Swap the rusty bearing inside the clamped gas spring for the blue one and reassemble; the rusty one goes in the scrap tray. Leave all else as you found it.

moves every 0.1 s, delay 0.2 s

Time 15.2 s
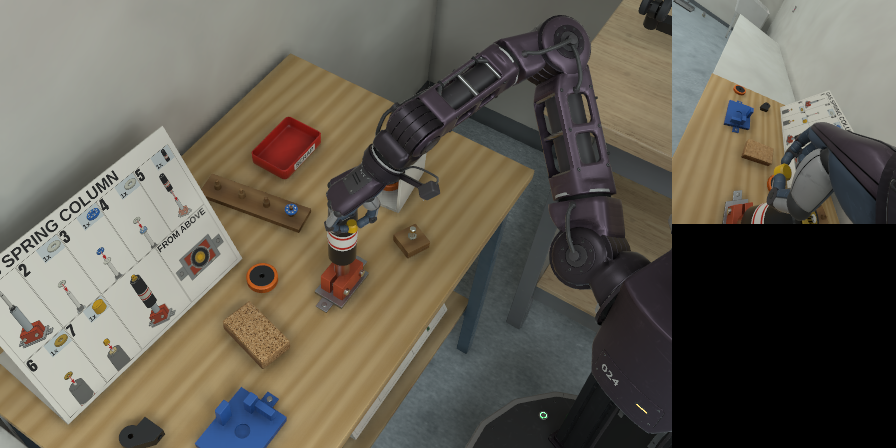C554 R505757430500600501407500463007t515524590i515550592m505538552r491536547l482535543e579709480

R504562481500494500500
R504562482500494500500
R503562483500494500500
R503560484500495500500
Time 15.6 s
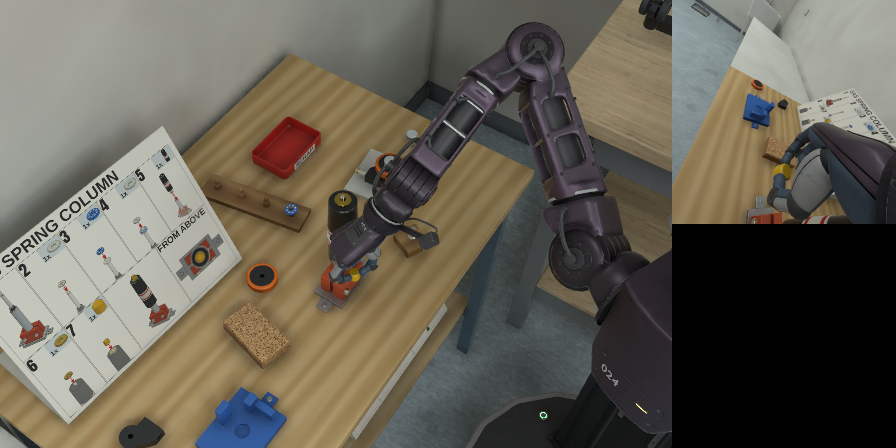C554 R506780423500600500410500457007t515525590i516550592m505538552r491536547l482535543e570714480

R502556488
R501550492500498501500
R501539495
R501530497
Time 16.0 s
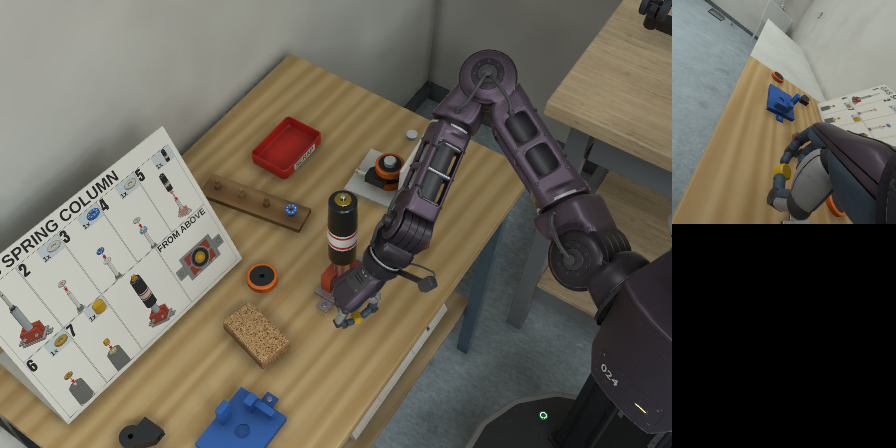C554 R507801418501600500413501452007t515525591i516550592m505538552r491536547l482535543e558729481

R500520499
R500516500
R500513500
R500511499
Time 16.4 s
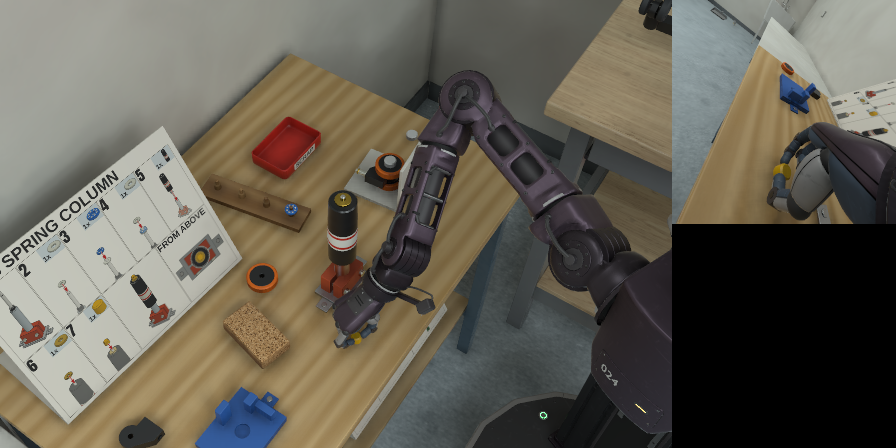C554 R507816416500600500413500450007t515525591i516550592m505538552r491536547l482535543e553738480

R500507499
hold
hold
hold
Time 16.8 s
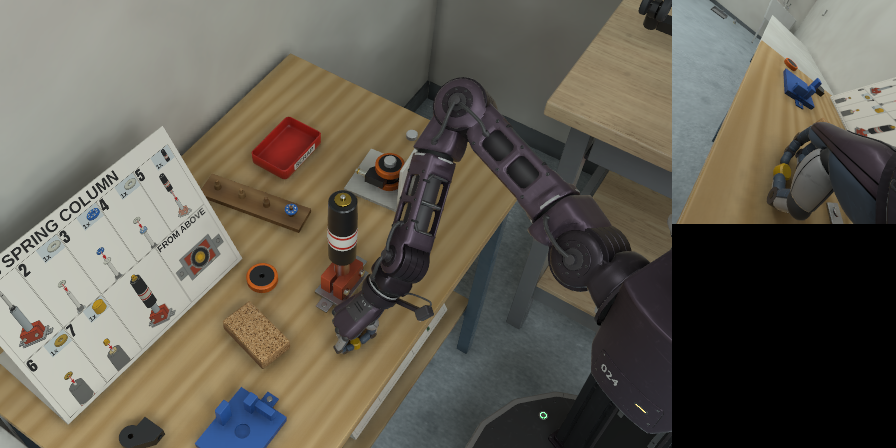C554 R507821416500600500413500450007t515525591i516550592m505538552r491536547l482535543e551740480

hold
hold
hold
R500499500
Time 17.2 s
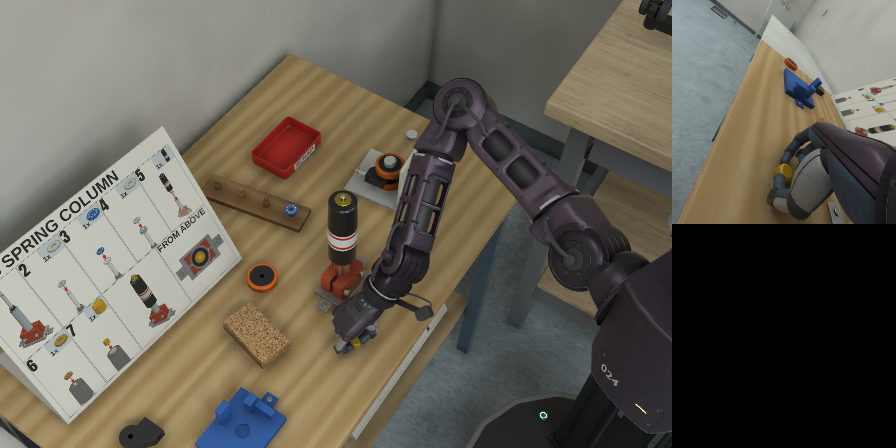C554 R507821416500600500413500451006t515525591i516549592m505538552r491536547l482535543e551741480

hold
hold
hold
Rt500502499i500496498
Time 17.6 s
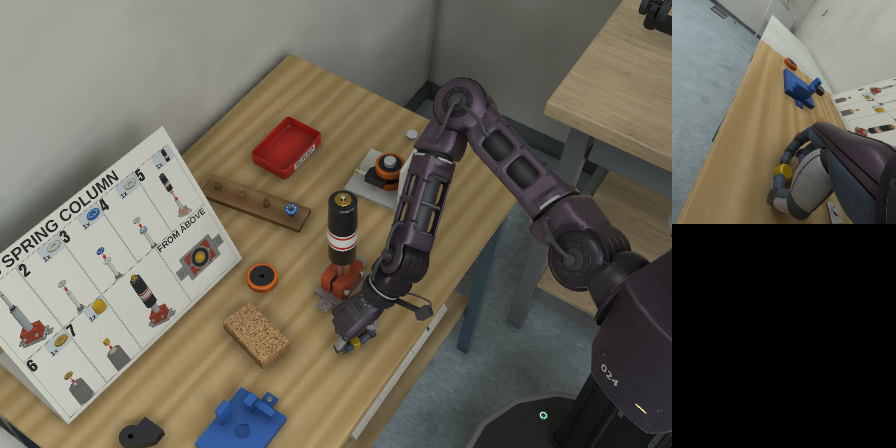C554 R507821417500600500413500451006t515525591i516549592m505538552r491536547l482535543e551740480

Rt500500499i500499500
Rt500498500i500502500
Rt499495500i500504500
Rt499491501i499511499m500499502r500500501l500500501
Ri498510499m500500505r500499504l501498502
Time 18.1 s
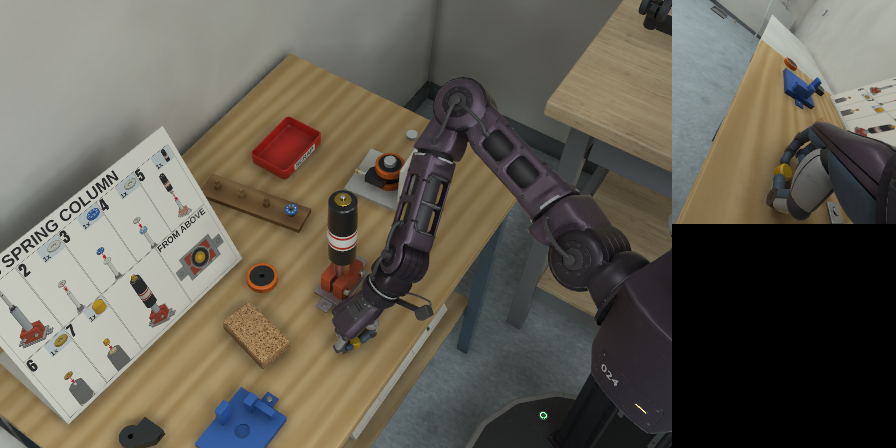C554 R507821417500600500413500451008t515523590i516551592m505538552r491536547l482535543e551740480

Rt499498500i498506500m500500505r500499503l500498504
Rt500502499i499502500m500500505r500499505l500499503
Rm500500505r500500503l500500502
Rm500499504l500501503
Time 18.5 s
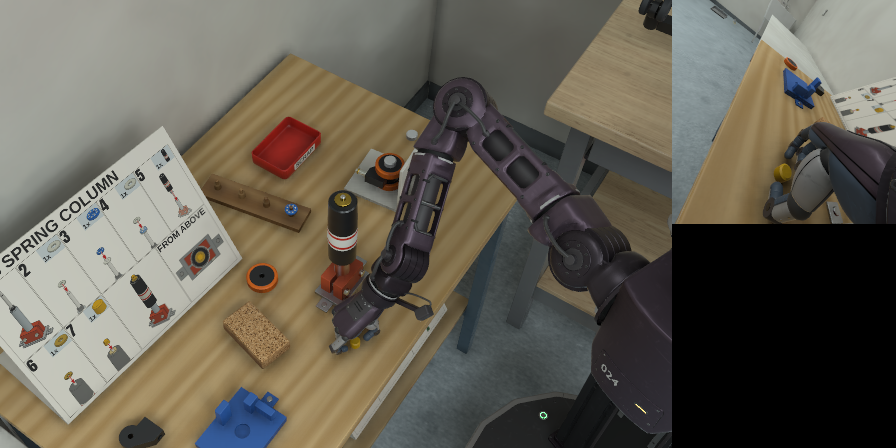C554 R507821417500600500413500451020t514516591i514560592m505537557r491535550l482533546e551740480

R501493499m500499503r500500502
R501481499l501500501
R501468500m500500501l501500501
R500459501
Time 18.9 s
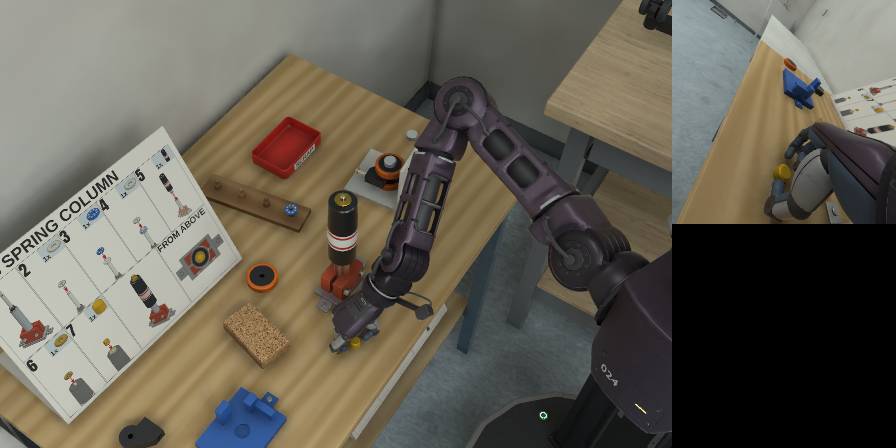C554 R507820417500600500413500451018t514518590i514561592m505536561r491535553l481534548e552740480

R500452503r500499501l500500501
R499448505500502500500e522465501
R499445508500503500500e526463500
R498443511500504500500e529462497
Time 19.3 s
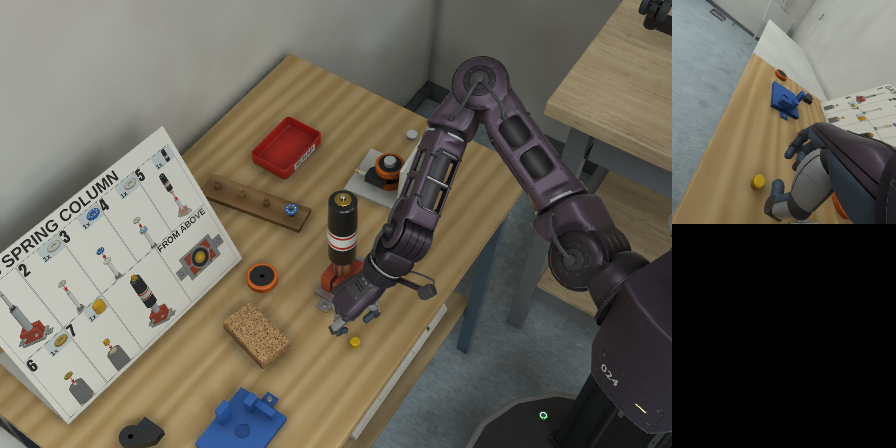C554 R507803418500600500413500451017t514519590i514561592m505536562r491534555l482533549e557730481

R497442514500505500500
R497442514500505500500
R498443514500505499500
R498443514500505499500
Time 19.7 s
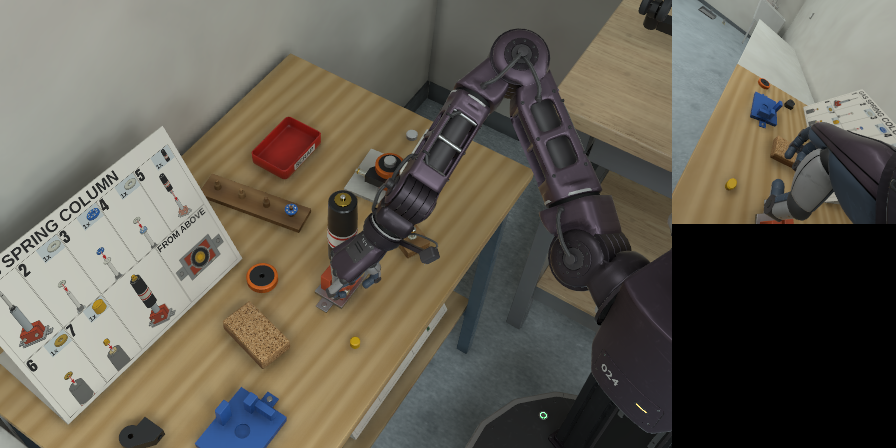C554 R506782422499600500410500456017t514519590i514561592m505536562r491534555l482533550e568716480

R498444514500505499500
R497445515500505500500
R496453519500504500500
R495466526500504500500
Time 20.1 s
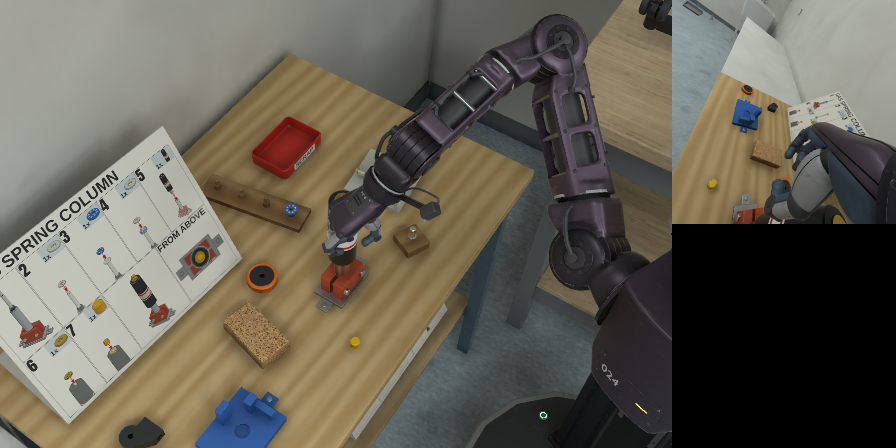C554 R505760428500600500408500462017t514519590i514561592m505536562r491534555l482533550e578707478

R494482532500505500500
R493497537500505500500
R494509534500504500500
R495517525
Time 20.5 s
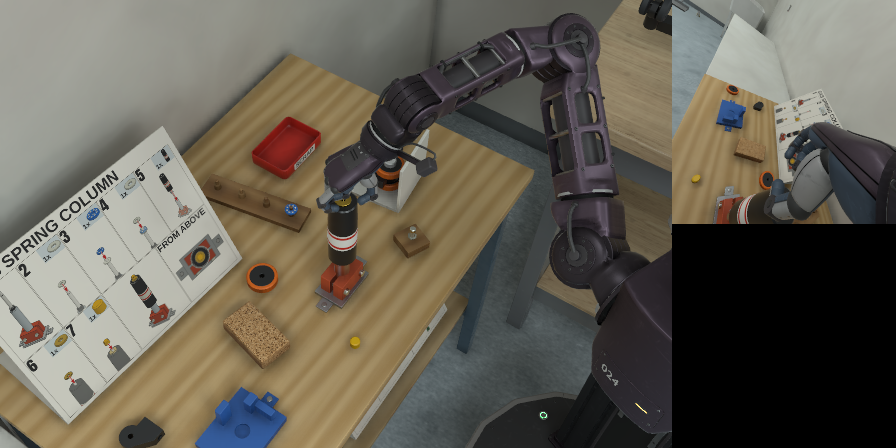C554 R503749439500600500406500467017t514519590i514561592m505536562r491534555l482533550e583708480

R497519514501501500500
R499518505
R500516500
R500514498
